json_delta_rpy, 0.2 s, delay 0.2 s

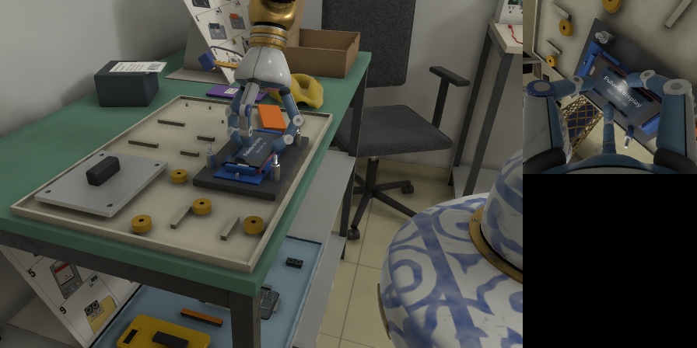R 392 -244 910, 11 43 -89, -22 -87 -45, 52, tips 0 -32 138, 32 16 139, -32 15 139. Base. Camera 326 355 1208, 8 -86 -51, -100 -9 -1

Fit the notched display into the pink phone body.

{"arm": {"grip": 0.26, "thumb": {"thumb_x": 0.0, "thumb_y": 2.0, "thumb_z": -0.9}, "index": {"index_x": -2.1, "index_y": -1.5, "index_z": -0.9}, "middle": {"middle_x": 1.8, "middle_y": -1.5, "middle_z": -0.6}}}
